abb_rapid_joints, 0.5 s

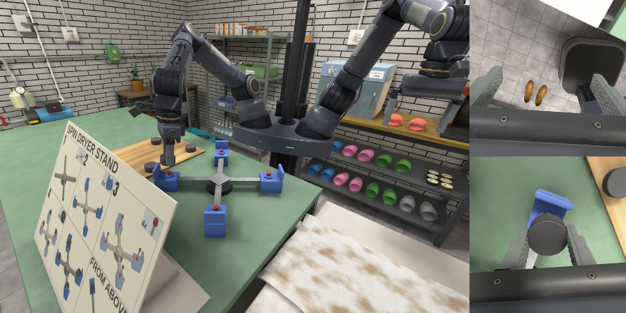R joints 17 46 30 75 -52 68 68, 590 -250 928, 11 -9 -99, -66 -75 0, 44. L joints 0 1 -16 99 -20 75 -13, 361 384 1067, 0 0 -100, 0 -100 0, 110. Torso joints 503. Base. Camera 1032 157 1250, -81 -34 -48, -39 92 2
T_ROB_R: MoveAbsJ [17.0,46.1,30.3,75.5,-51.9,68.0,67.6], vmax, fine, tool0;
T_ROB_R: g_MoveTo 43.7;
T_ROB_L: MoveAbsJ [0.5,0.8,-16.4,99.0,-19.7,75.1,-12.6], vmax, fine, tool0;
T_ROB_L: g_MoveTo 110.0;
Set_torso [503.1];
Set_base [0.0,0.0,0.0];

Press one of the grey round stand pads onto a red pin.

T_ROB_R: MoveAbsJ [16.7,47.8,29.5,75.9,-53.1,65.7,68.9], vmax, fine, tool0;
T_ROB_R: g_MoveTo 33.9;
T_ROB_L: MoveAbsJ [0.5,0.8,-16.4,98.9,-19.6,75.1,-12.6], vmax, fine, tool0;
